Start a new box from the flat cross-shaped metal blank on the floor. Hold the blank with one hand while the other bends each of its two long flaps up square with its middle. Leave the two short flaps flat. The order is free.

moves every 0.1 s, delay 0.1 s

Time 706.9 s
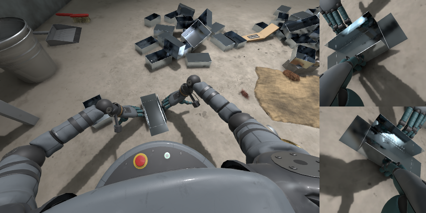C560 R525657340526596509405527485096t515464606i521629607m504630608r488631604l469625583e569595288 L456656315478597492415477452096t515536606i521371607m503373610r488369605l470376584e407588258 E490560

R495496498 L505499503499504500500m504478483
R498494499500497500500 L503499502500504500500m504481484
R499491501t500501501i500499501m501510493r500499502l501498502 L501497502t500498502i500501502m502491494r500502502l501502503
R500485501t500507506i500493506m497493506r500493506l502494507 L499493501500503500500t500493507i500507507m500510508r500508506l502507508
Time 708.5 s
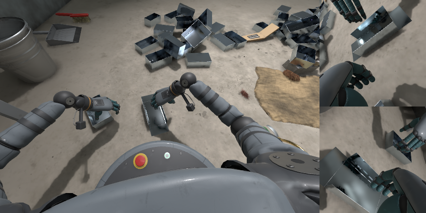C560 R502638332502596527404509474081t515492624i521587625m504589625r488587622l472595607e571596285 L429639318482598505413486452080t515508624i521413625m504411625r488413621l473412609e394576247 E490560

R464499486507495509500t500510500i500487500m500488500r500488500l500491502 L459498505507500498500t500490500i500513500m500512500r500512500l500512500
R469501489505496507500t500511500i500489500m500488500r500494500l500489501 L459497506507500499500t500488500i500511500m500512500r500506500l500510500
R476503492503498504500t500511500i500495500m500495500r500495500l500488500 L459498506507499499500t500489500i500505500m500505500r500505500l500503500
R481504494t500511500i500497500m500495500r500496500l500489500 L461500505506499498500t500488500i500503500m500505500r500504500l500503500
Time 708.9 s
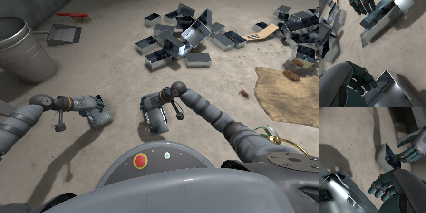C560 R487638327489593535405501468052t515506625i521572625m504574625r488574622l473582609e566601282 L411638321485598516413494451052t515494624i521428625m504426625r488426621l473425609e392573242 E490560

R483505494t500511500l500496500 L465501504506500498500t500488500i500501500e500500501
R486504495t500512500l500497500 L478504503t500488500
R488503496t500502500i500498500m500498500 L489507502502500501500t500495500i500503500m500502500
R493502497t501510498i500494499m500497499 L497506501t500499500i501500500m500501500
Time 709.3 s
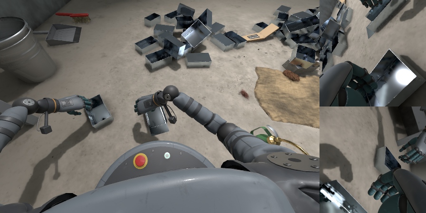C560 R479640324488593535405500468036t515519625i521571625m504570625r488571622l472574609e561603282 L398640323487597522413500450035t515480625i521430625m504429625r488429621l473427609e392573242 E490560

Rt500504500i500501500m499500500 Lt500498500i500501500
Rt500508499i500498500m500499500 Lt500497500i500499500
Rt499500501i500503501m500502501
Rm500501500 Li500499500
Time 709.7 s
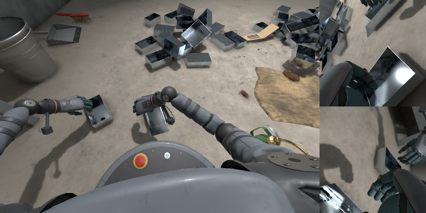C560 R478640324488593535405500468029t515524624i521569625m504569625r488571622l472573609e559603282 L397641323487597523413500450033t515478625i521431625m504430625r488429621l473427609e392574242 E490560

Ri500502500
Rt500499500
hold
L501498500
hold
L500499500
hold
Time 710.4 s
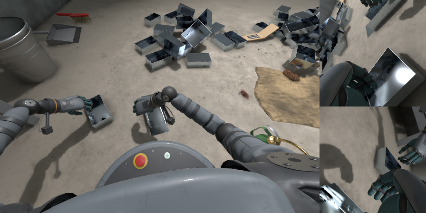C560 R478640324488593535405500468032t515523625i521570625m504570625r488571622l472573609e559603282 L398641323487597522413500450032t515477625i521430625m504430625r488429621l473427609e392574242 E490560

R500501500 L500501500
R500506501500499500500 L500506499
R501511501500498500500 L499511498500501500500
R502514501500498501500 L499514498500502499500
R502515501500498501500 L499515498500502499500
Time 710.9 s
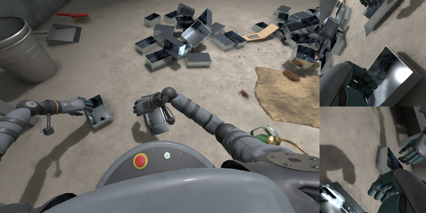C560 R478643324488593535406501467032t515523625i521570625m504570625r488571622l472573609e559604281 L397643323487597523413500450032t515477625i521430625m504430625r488429621l473427609e393576243 E490560

R501514500 L499514499
R500512500 L499513499
R500512500 L500512499
R500511500 L500511500
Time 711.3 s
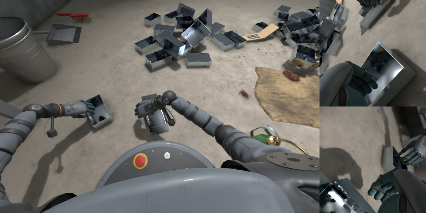C560 R479649324487593535406500465032t515523625i521570625m504570625r488571622l472573609e559604280 L397650323488597523412501452032t515477625i521430625m504430625r488429621l473427609e395579245 E490560

R500510499 L501509500
R500507499 L500507500
L500503500
R500500500
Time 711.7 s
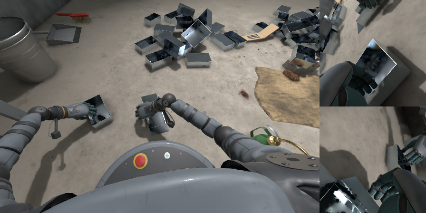C560 R479654324487593535406500465032t515523625i521570625m504570625r488571622l472573609e558605279 L397655323488597523412500452032t515477625i521430625m504430625r488429621l473427609e397582246 E490560

hold
Rt500505500i500495500m500496500r499495500l500496500 Lt500495500i500505500m500504500r500504500l500504500
Rt500506500m500495500l500495500 Lt500494500m500505500
Ri500495500m500495500r500495500l500495500 Lt500494500i500505500m500505500r500505500l500505500
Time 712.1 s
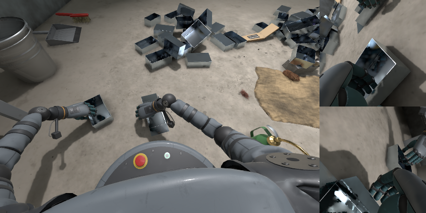C560 R479654324487593535406500465027t515526625i521568625m504568625r487568622l472571609e558605279 L397655323488597523412501452027t515475625i521432625m504432625r488431621l472429609e397582246 E490560

Rt500505500i500495500m500495500r500495500l500495500 Lt500495500i500505500m500505500r500505500l500505500
Rt500504500i500495500m500495500r500495500l500495500 Lt500495500i500505500m500505500r500505500l500505500
Rt500504500i500495500m500495500r500495500l500495500 Lt500495500i500505500m500505500r500505500l500506500
Rt500505500i500495500m500495500r500495500l500494500 Lt500495500i500506500m500505500r500505500l500506500
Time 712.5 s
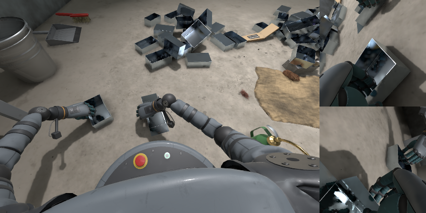C560 R479654324487593535406500465016t515531625i521562626m504562625r487562622l472565609e558605279 L397655323488597523412501452016t515469625i521438626m504438625r488437621l472435609e397582246 E490560

Rt500505500i500494500m500495500r500495500l500494500 Lt500495500i500506500m500505500r500505500l500506500
Rt500505500i500494500m500495500r500495500l500494500 Lt500495500i500506500m500505500r500505500l500506500
Rt500505500i500494500m500495500r500494500l501494500 Lt500495500i500506500m500505500r500505500l500506500
Rt500505500i500495500m500495500r500495500 Lt500495500i500505500m500505500r500505500
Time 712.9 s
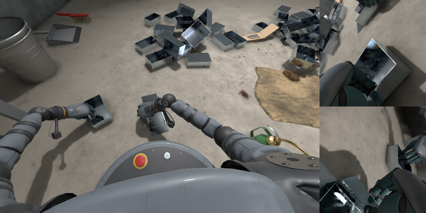C560 R479654324487593535406500465003t515537625i521555626m504555625r487555622l472557609e558605279 L397655323488597523412501452002t515462625i521445626m504445625r488444622l472443610e397582246 E490560

Rm500498500r500496500l500497500 Lt500495498i500504498m500500499r500507500l501505500
Rt501510496i499494497m500498498r500495500l500496500 Lt501484494i499509496m500502498
Rt502521491i499489495m501496497 Lt503474488i498514493m500505497
Rt504529485i499484492m501493496r501495498 Lt503471486i498516493m500506497r500504498
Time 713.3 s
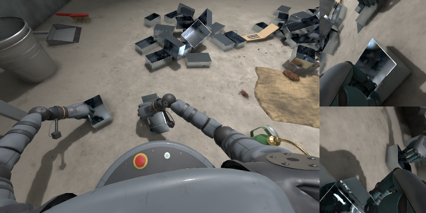C560 R479654324487593535406500465000t515540625i521552626m504553625r487551623l472552610e558605279 L397655323488597523412500452000t515461625i521446626m504447624r488449622l473449610e397582246 E490560

Rr502494497 Lt503471486i499518492m500507497r501505497
Ri496483492r502493497l500498500 Ll500501500
Rt500529486m500495498r501495497 Lm501506497
Li503520491r500501499
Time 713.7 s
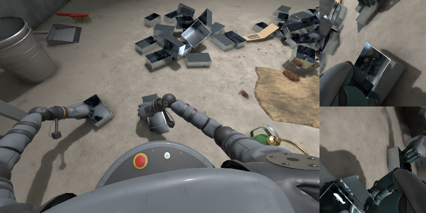C560 R479654324487593535406500465000t518540624i525552625m505551624r488550622l472550610e558605279 L397655323488597523412500452000t515459624i517446626m503448624r488451621l473450610e397582246 E490560

Ri501481492r500498499
hold
hold
R500495500 L500495499
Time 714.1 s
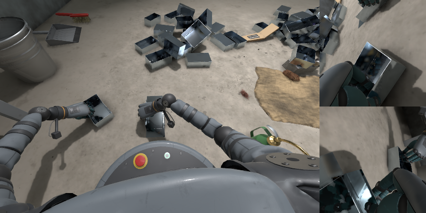C560 R479654324487593535406500465000t517542623i521554626m504551624r488547621l472548610e558605279 L397655323488597523412501452000t516459624i519446626m504448624r488451621l473450610e397582246 E490560

R501490500 L500491499
R503487501t500526487i498480490 L500489500
R506487502 L502488501500501501500
R517490505500499500500 L509488501500503500500t502473487r500501500
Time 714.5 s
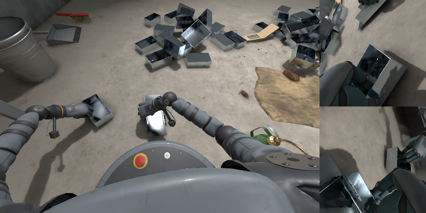C560 R480650324487593535406500465000t517542624i520554626m504551625r488547621l472548610e559605280 L397651323488597523412500452000t516459624i519446626m504448624r488451621l473450610e396580245 E490560

R529494507500498500500 L518491501500505500500
R537498509500498500500 L529495503500507500500
R540499510500498500500 L537498504501509500500
R541500511 L541499504501511500500t501473487r501503499e504503508
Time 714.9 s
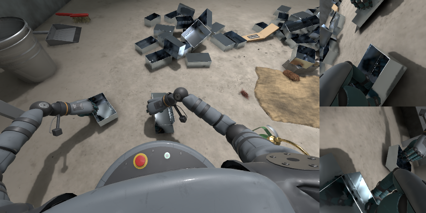C560 R493648328485593534407499462000t516542624i518554626m504551624r488547621l472548610e568602280 L407648324490597524408500460000t516459624i519446626m504448624r487450621l473450610e395579245 E490560

R540500511500498499500 L541499504500511500500e505503511
R540500510500498499500 L541499505500510500500e507505512
R541499511500498500500 L541499504500510499500e509506513
R541500511500498500500 L541499504500510499500
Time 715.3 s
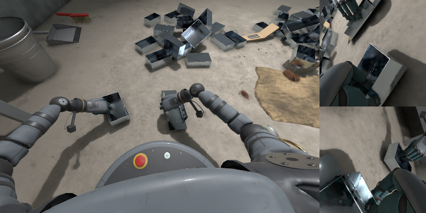C560 R508648332485593534408500460000t516542624i518554626m504551624r488547621l472548610e577597278 L423648326493597525404500474000t515459624i519446626m504448624r488450622l473450610e397581249 E490560

R541500510500498500500t500526488i501479491 L541499504500511500500
R541500510500498499500 L541499504500511500500
R541499510500498499500 L541499504501510500500
R540499510500498500500 L540499504501510499500
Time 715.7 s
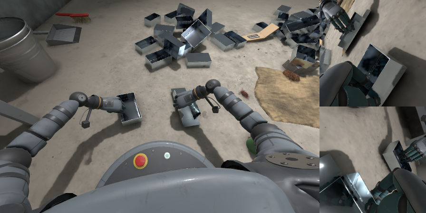C560 R529648337484593533410499457000t516541624i520553626m504551624r488547621l472548610e584593277 L444648328498597526400500492000t515459624i519446626m504448624r488450622l473450610e402584256 E490560

R540500511501498500500 L540499504500510499500
R540499511501498499500 L540499505500510500500
R541499511500498499500 L541499504500510500500
R540500510t499527487m500496498r500499500 L540499504500510500500e521502521
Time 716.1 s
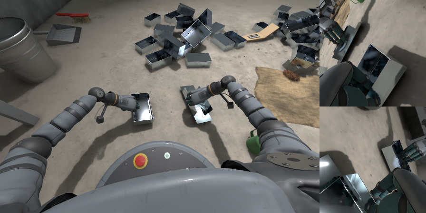C560 R547648342482593533411499454000t516541624i520553626m504551624r488547621l472548610e586589279 L462648330502597526400500508000t515459624i519446626m504448624r488450622l473450610e410587264 E490560

R539500510500498499500 L540499504500510500500
R534500509 L541499504501511499500t501474488
R527501507 L541499504501511499500
R515505504500499499500 L540499504500510500500
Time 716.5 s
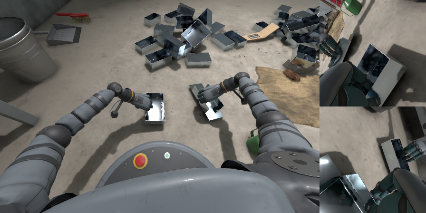C560 R563648346481593532412499452000t516541624i520553626m504551625r487547622l472548610e585585284 L480648332507597525403500524000t515459624i519446626m504448624r488450622l473450610e421588273 E490560

R506507501 L539499504500510500500
R501508500 L534500504501509499500
R500507500 L527502503501507499500
R500506500 L516505501
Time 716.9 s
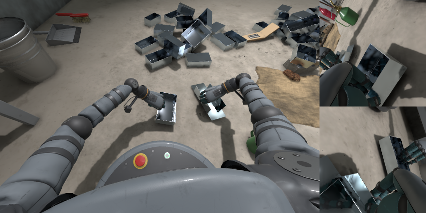C560 R566652347482593532413499451000t515541624i520553626m504551625r487548622l472548609e582584288 L496648334510597524407500537000t515459624i519446626m504448624r488450622l473450610e435588280 E490560

R500505499 L506508500500501500500
R499503499 L501509500
Rr501497498 L500508500
L499507499t500474488
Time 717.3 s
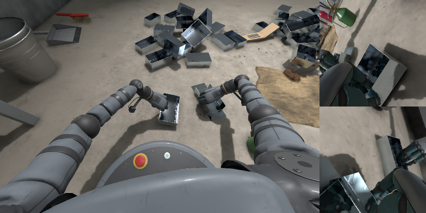C560 R566654347482593532413500451000t515541624i520553626m504551625r487549622l472548609e580585289 L499652334510597524408500539000t515459624i519446626m504448624r488450622l473450610e441588282 E490560

L500506499
L500503500
hold
hold
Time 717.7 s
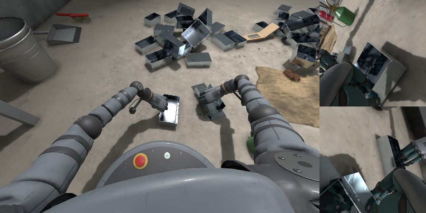C560 R566654347482593532413500451000t515541624i520553626m504551625r487549622l472548609e580585289 L499654334511597524408501539000t515459624i519446626m504448624r488451621l473450610e442589281 E490560

hold
hold
L499500500
hold
Rt499526487m500496498
L500500499
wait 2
Rt499514495i500490496m500498499r500499499 Lt499486495i501511496m500503499r500501500
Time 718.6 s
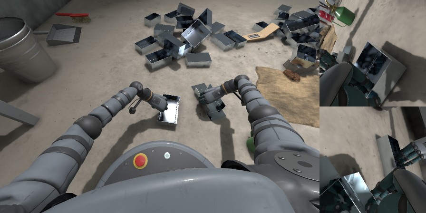C560 R566654347482593532413500451000t515542624i520553626m504551625r487549622l472548609e580585289 L499655334511597524408500539000t515459624i519446626m504448624r488451621l473450610e442589281 E490560

Rt500499500i500499500m500499500r500499500 Lt500499500i500501500m500501500r500501500
Ri500501500m500501500r500501500l500501500 Lt500501500i500499500m500499500r500499500l500499500
Rt500499500i500501500m500502500r500502500l500502500 Lt500501500i499498500m500498500r500498500l500498500
Rt500499500i500503500m500503500r500503500l500503500 Lt500501499i499498499m500497499r500497500l500497500
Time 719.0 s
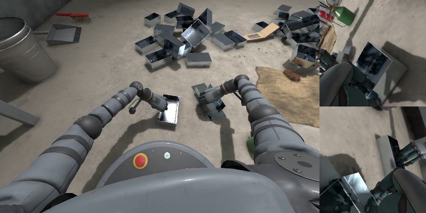C560 R566654347482593532413500451000t515539624i520555626m503552625r487550622l472549609e580585289 L499655334511597524408500539001t515462625i519444626m504447625r488450622l473450610e442589281 E490560

Rt500498500m500503500r500503500l500504500 Lt500502500i499497500m500497500r500497500l500496500
Rt500491500i500511500m500509500r500510500l499512501 Lt500508499i500492499m500491500r500487501l500489500
Rt500486500i500513500m500511500r500515500l499517501 Lt500513500i501488500m500488501r500483500l500482500
Ri501512499m500512500r501512500l500516500 Li502490500m500489501r500486500l500488500
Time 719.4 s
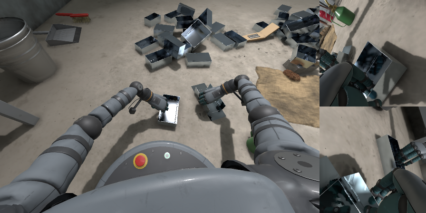C560 R566654347482593532413500451007t515536624i520559626m503557625r487554622l472555610e580585289 L499655334511597524408500539008t515464624i518440626m504442624r488445622l473444610e442589281 E490560

Ri501505499r500509500l501509499 Lr500492499l501493500
Rr500505500l501505499 Lm500497500r500497500l500495500
Rm501502500 Li501500500
hold
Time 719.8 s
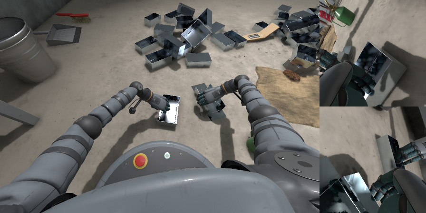C560 R566654347482593532413500451029t515525624i521569625m503569625r487568622l472570609e580585289 L499655334511597524408500539029t515475624i520430626m504431625r488430621l473431610e442589281 E490560

hold
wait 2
R500496500 L500497500
R500491500 L500492500
R500486499 L500487500
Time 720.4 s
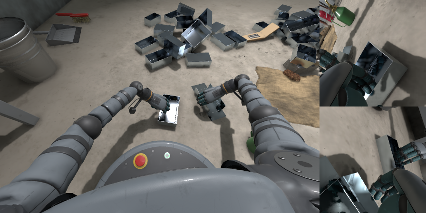C560 R566653347482593532413500451030t515524624i521569625m504570625r487570622l472572609e580585289 L499654334511597524408500539029t515475624i521431626m504431625r488430622l473428610e442589281 E490560

R500482499 L500484500
R500478500 L500481500
R500475499 L500479499e491491504
R501471496501503501500t500495500i500505500m500505500r500506500l500506500 L498477498500499500500t500505500i500495500m500495500r500495500l500495500
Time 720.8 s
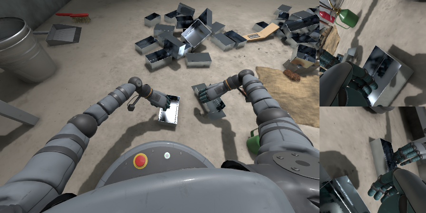C560 R566645347482593532413500451030t515524624i521569625m504570625r487570622l472572609e585584286 L499646334511597524408500539029t515475624i521431626m504431625r488430622l473428610e439588282 E490560

R503468492501506501500t500489500i500511500m500511500r500511500l501510500 L494475496500497500500t500511500i500489500m500489500r500489500l500490500
R505466487500509500500t500484500i500516500m500515500r500515500l500516500 L489475492500493500500t500516500i500485499m500485500r500488500l500485499
R506465484500512500500t500482500i500517500m500517500r500517500l500516498 L482476489500489500500t500518500i500483499m500484500r500486500l500485498
R506468484500512500500t500482500i500517500m500517500r500516500l500515496 L479478486500486500500t500518500i500483500m500483500r500484500l500487497
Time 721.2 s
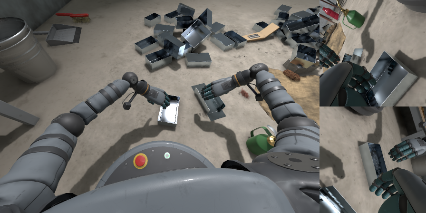C560 R568631343486593535408500461056t515511625i521583626m504583625r487583622l472587610e594580277 L495636332508596525405500532055t515488624i521418625m504418625r488419622l472415609e430584281 E490560

R505472485500510500500t500482499i500514500m500517500r500516500l501510496e522476477 L478479484499485500500t500517500i500483500m500482500r500481500l500488496
R503480489500507501500t500487499i500512499m500513500 L479480485499486499500t500513499i500490500m500486500r500487499l500490496
R501491495r500508499l499507496 L482483487500488500500t500508499r500491499l500493496
L487488491500492500500i500497499
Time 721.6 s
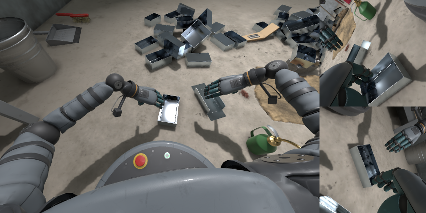C560 R570620338490593536403500474096t515490624i521602625m504603625r487601622l473599605e604570267 L485627325503597526401500511095t515508624i521398625m504397626r488398622l472400605e415583274 E490560

Ri500501500
Rl500500501 L499499499
hold
hold
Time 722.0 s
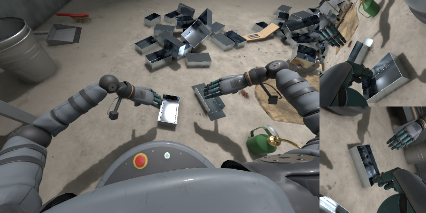C560 R570620338490593536403499474096t515490624i521604625m504604625r487604621l472602603e604570266 L483625324502597526400500506096t515511623i521396624m504396625r488395621l473400605e411581271 E490560

Rl500501500
hold
hold
hold
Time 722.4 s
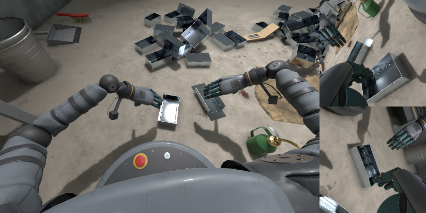C560 R570620338490593536403499474096t515490624i521604625m504604625r487604621l472603603e604570266 L483625324502597526400500506096t515511623i521396624m504396625r488395621l473400605e411581271 E490560

hold
hold
hold
hold
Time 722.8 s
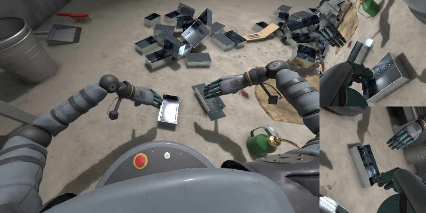C560 R570620338490593536403499474096t515490624i521604625m504604625r487604621l472602604e604570266 L483625324502597526400500506096t515511623i521396624m504396625r488395621l473400605e411581271 E490560

done
